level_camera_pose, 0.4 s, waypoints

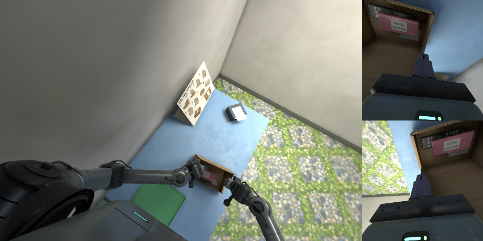R 287 888 -39, 9 98 19, -90 0 44, 2. L 81 888 55, 9 98 19, -92 1 40, 2. Base. Camera 1877, 0 93 36, 100 0 0
R572722240509598519410500544002 L520722264509598519408501540002 B500500500

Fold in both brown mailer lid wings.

R568728236518591538415495552000 L519728258517591538405505532000
